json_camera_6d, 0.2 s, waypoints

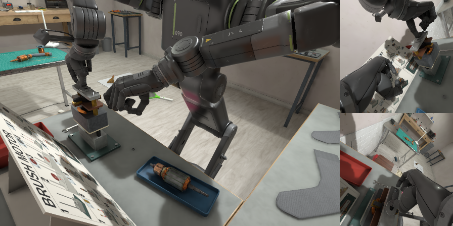R -287 -88 650, -7 85 52, -64 -44 63, 8, tips 17 31 106, 18 63 108, 7 44 74, -10 40 66, -22 40 59. L -123 1 531, -37 82 43, 91 22 35, 10, tips 17 -29 106, 18 -65 108, 6 -43 74, -10 -40 66, -21 -39 59. Base. Camera 1303, 6 -85 -52
{"right": {"position": [-0.287, -0.088, 0.650], "rotation": [-0.761, 0.294, -0.577, -0.645, -0.435, 0.628], "gripper": 0.008, "thumb": [0.017, 0.031, 0.106], "index": [0.018, 0.063, 0.108], "middle": [0.007, 0.044, 0.074], "ring": [-0.010, 0.040, 0.066], "little": [-0.022, 0.040, 0.059]}, "left": {"position": [-0.123, 0.001, 0.531], "rotation": [-0.193, -0.522, 0.830, 0.910, 0.220, 0.351], "gripper": 0.010, "thumb": [0.017, -0.029, 0.106], "index": [0.018, -0.065, 0.108], "middle": [0.006, -0.043, 0.074], "ring": [-0.010, -0.040, 0.066], "little": [-0.021, -0.039, 0.059]}, "base": [0.000, 0.000, 0.000]}

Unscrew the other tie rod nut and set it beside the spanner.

{"right": {"position": [-0.287, -0.087, 0.651], "rotation": [-0.763, 0.295, -0.575, -0.643, -0.436, 0.629], "gripper": 0.007, "thumb": [0.017, 0.031, 0.106], "index": [0.019, 0.062, 0.108], "middle": [0.006, 0.044, 0.074], "ring": [-0.010, 0.040, 0.066], "little": [-0.022, 0.040, 0.059]}, "left": {"position": [-0.124, 0.001, 0.531], "rotation": [-0.193, -0.522, 0.831, 0.910, 0.221, 0.350], "gripper": 0.010, "thumb": [0.017, -0.028, 0.106], "index": [0.017, -0.064, 0.108], "middle": [0.006, -0.043, 0.074], "ring": [-0.010, -0.040, 0.066], "little": [-0.021, -0.039, 0.059]}, "base": [0.000, 0.000, 0.000]}
